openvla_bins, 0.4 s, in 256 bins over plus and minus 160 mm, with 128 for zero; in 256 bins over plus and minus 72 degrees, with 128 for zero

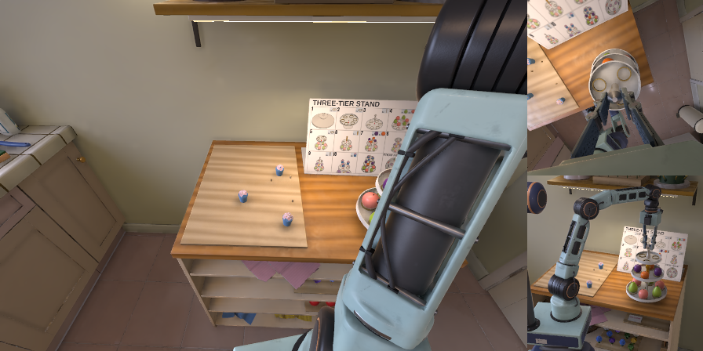R 423 -80 526, 0 74 67, 98 12 -13, 27. Base. Camera 620, 0 -74 -67

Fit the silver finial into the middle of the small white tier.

128 127 129 128 196 189 1 128 128 128
